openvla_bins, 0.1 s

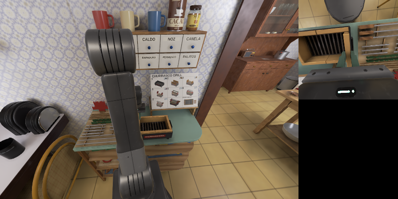R -83 135 746, 0 80 60, -100 5 -6, 15. Base. Camera 749, 0 -79 -61

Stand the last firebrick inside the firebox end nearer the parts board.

128 135 133 128 128 128 1 128 128 128
